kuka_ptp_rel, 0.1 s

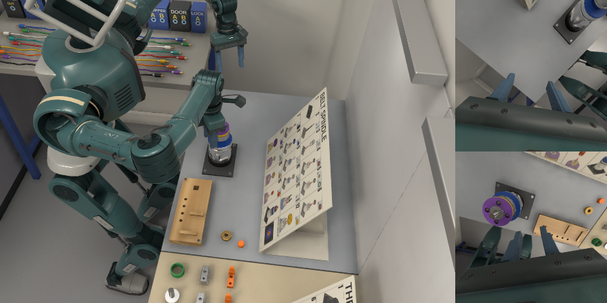R joints 112 30 -102 116 -73 81 51, 370 -78 179, 0 0 -100, 51 -86 0, 36. L joints 107 74 -98 124 -79 80 -10, 386 258 181, 13 -22 -97, -87 -50 0, 66. Torso joints 372. Base. Camera 517 -911 1103, -8 65 -76, 99 13 1

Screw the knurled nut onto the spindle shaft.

R: PTP_REL {A1 -1.25, A2 3.15, A3 -1.33, A4 0.00, A5 -2.08, A6 -0.38, A7 -3.00}
R: GRIP(39.4)
L: PTP_REL {A1 0.02, A2 0.01, A3 0.01, A4 0.05, A5 0.00, A6 0.01, A7 0.04}
